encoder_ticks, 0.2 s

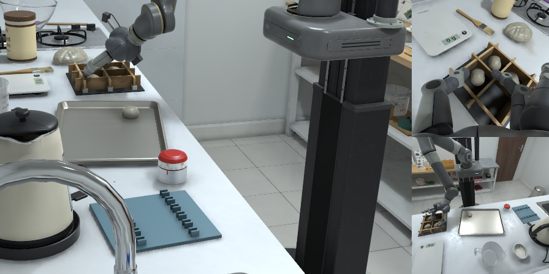R joints 56 53 32 125 54 -67 70, 550 -348 64, 46 -63 -63, -75 -65 10, 48, tips 0 -37 176, 30 125 157, 0 35 178, -30 125 157. Torso joints 875. Camera 1006 1550 643, -36 -85 -38, -93 38 4
2685,2649,2414,3476,2666,1287,2841,48,0,-37,176,30,125,157,0,35,178,-30,125,157,875

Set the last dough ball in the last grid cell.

2682,2614,2423,3494,2688,1298,2834,56,0,-41,176,30,125,157,0,39,178,-30,125,157,875
